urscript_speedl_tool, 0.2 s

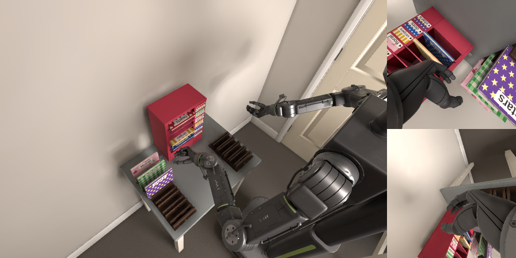R 344 844 813, -91 -14 38, -11 99 11, 29, tips 13 18 105, 20 61 106, 5 60 105, -8 33 55, -18 32 50. L -49 891 495, -96 25 -7, -3 -39 -92, 39, tips 13 -14 104, 20 -65 106, 5 -65 105, -9 -33 55, -18 -32 50. Base. Camera 1076, 3 80 60, 100 -4 0

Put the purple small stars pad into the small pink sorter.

speedl(in_tool([0.000, 0.000, 0.000, 0.00, 0.00, 0.00]), a=5) # right
rq_move(162) # right
set_thumb([0.000, 0.000, 0.000]) # right
set_index([0.000, 0.000, 0.000]) # right
set_middle([0.000, 0.000, 0.000]) # right
set_ring([0.000, 0.000, 0.000]) # right
set_little([0.000, 0.000, 0.000]) # right
speedl(in_tool([-0.012, 0.088, 0.102, -0.42, 1.47, -1.20]), a=5) # left
rq_move(130) # left
set_thumb([0.000, 0.000, 0.000]) # left
set_index([0.000, 0.000, 0.000]) # left
set_middle([0.000, 0.000, 0.000]) # left
set_ring([0.000, 0.000, 0.000]) # left
set_little([0.000, 0.000, 0.000]) # left
set_base([0.000, 0.000, 0.00])
